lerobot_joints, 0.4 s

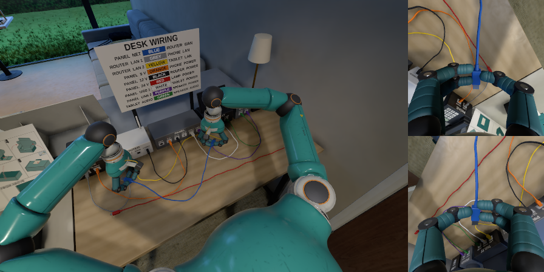R joints 128 63 -65 107 111 -104 33, 456 -120 180, -1 -1 -100, 72 69 -1, 8, tips 0 -14 129, 12 10 130, -12 12 131. L joints 124 81 -64 111 113 -104 18, 454 222 184, 0 -1 -100, -70 72 0, 9, tips 0 14 129, 12 -12 131, -12 -12 130. Torso joints 338. Base. Camera 35 150 754, 61 -33 -72, -49 -87 -1
{"right_j1.pos": 128.3, "right_j2.pos": 63.5, "right_j3.pos": -65.2, "right_j4.pos": 107.2, "right_j5.pos": 111.0, "right_j6.pos": -103.6, "right_j7.pos": 32.6, "right_grip.pos": 6, "right_thumb_x.pos": 0.0, "right_thumb_y.pos": -14.2, "right_thumb_z.pos": 129.4, "right_index_x.pos": 11.5, "right_index_y.pos": 9.6, "right_index_z.pos": 130.2, "right_middle_x.pos": -11.5, "right_middle_y.pos": 11.8, "right_middle_z.pos": 130.6, "left_j1.pos": 124.5, "left_j2.pos": 80.6, "left_j3.pos": -63.6, "left_j4.pos": 111.2, "left_j5.pos": 112.6, "left_j6.pos": -104.2, "left_j7.pos": 17.7, "left_grip.pos": 7, "left_thumb_x.pos": 0.0, "left_thumb_y.pos": 14.3, "left_thumb_z.pos": 128.9, "left_index_x.pos": 11.5, "left_index_y.pos": -12.0, "left_index_z.pos": 130.6, "left_middle_x.pos": -11.5, "left_middle_y.pos": -12.1, "left_middle_z.pos": 130.1, "t1.pos": 338.2, "forward.pos": 0.0, "left.pos": 0.0, "turn_left.pos": 0.0}

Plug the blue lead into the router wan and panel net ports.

{"right_j1.pos": 128.2, "right_j2.pos": 63.3, "right_j3.pos": -65.3, "right_j4.pos": 106.9, "right_j5.pos": 110.9, "right_j6.pos": -103.6, "right_j7.pos": 32.5, "right_grip.pos": 0, "right_thumb_x.pos": 0.0, "right_thumb_y.pos": -0.2, "right_thumb_z.pos": 120.4, "right_index_x.pos": 11.5, "right_index_y.pos": -0.3, "right_index_z.pos": 124.2, "right_middle_x.pos": -11.5, "right_middle_y.pos": -2.2, "right_middle_z.pos": 122.6, "left_j1.pos": 124.3, "left_j2.pos": 80.6, "left_j3.pos": -63.6, "left_j4.pos": 111.0, "left_j5.pos": 112.5, "left_j6.pos": -104.2, "left_j7.pos": 17.5, "left_grip.pos": 0, "left_thumb_x.pos": 0.0, "left_thumb_y.pos": 1.4, "left_thumb_z.pos": 120.5, "left_index_x.pos": 11.5, "left_index_y.pos": 1.0, "left_index_z.pos": 122.7, "left_middle_x.pos": -11.5, "left_middle_y.pos": -1.8, "left_middle_z.pos": 124.3, "t1.pos": 338.2, "forward.pos": 41.8, "left.pos": 23.6, "turn_left.pos": 0.1}
